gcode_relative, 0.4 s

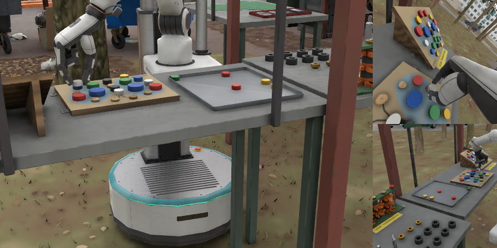R 624 -447 69, 0 1 -100, 12 -99 -1, 12, tips 21 43 176, 22 89 178, 9 64 89, -15 61 79, -31 60 72. Camera 2175 -516 483, -90 24 -35, 26 97 -1

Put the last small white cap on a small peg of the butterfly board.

G91 G1 X0.8 Y-5.6 Z-9.4 A-0.4 B-0.1 C-2.4 S0.0
